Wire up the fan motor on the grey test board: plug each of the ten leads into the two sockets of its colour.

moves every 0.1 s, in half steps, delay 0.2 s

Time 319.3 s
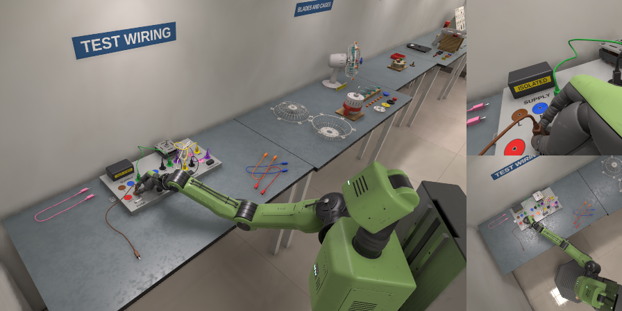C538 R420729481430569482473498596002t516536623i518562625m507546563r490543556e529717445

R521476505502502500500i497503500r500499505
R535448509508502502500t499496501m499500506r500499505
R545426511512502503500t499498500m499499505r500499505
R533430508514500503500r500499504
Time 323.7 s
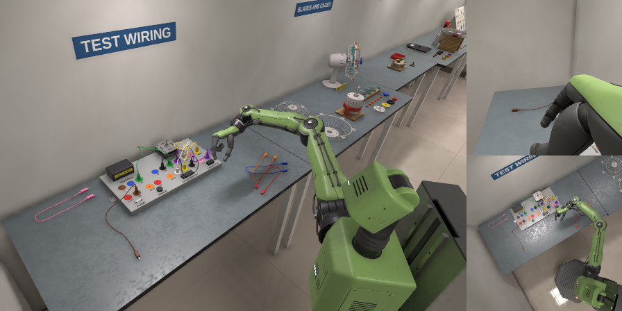C538 R501690494494575435407472476014t515527624i515567625m506543574r490540566e582650491

hold
B501500503
B505500513
B511500528
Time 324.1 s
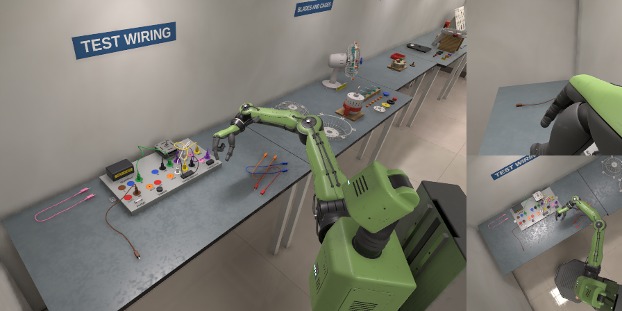C538 R502690494497576435407475475014t515527624i515567625m506543574r490540566e581649490

R495502497 B517501542
B522501554
R497500495 B526501562
B528502568
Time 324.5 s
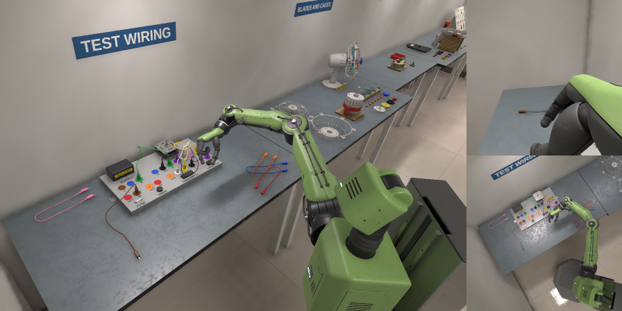C538 R484690484503575434410474466014t515527624i515567625m506543574r490540566e567650489

B529502573
R497500497502500500500 B529502571
B528502567
B525502561
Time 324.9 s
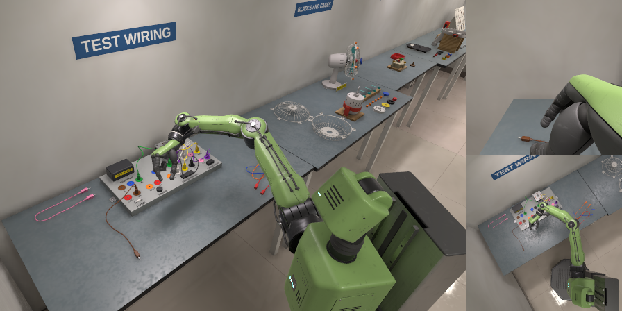C538 R449690456518575437419475447014t515527624i515567625m506543574r490540566e530649479

B521501552
B517501540
R503498503 B511501528
R503498503 B505500514
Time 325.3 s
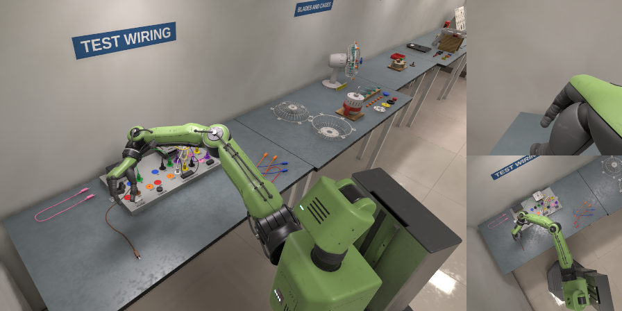C538 R424690428528576441430475433014t515527624i515567625m506543574r490540566e498649463

R503498505
hold
hold
hold
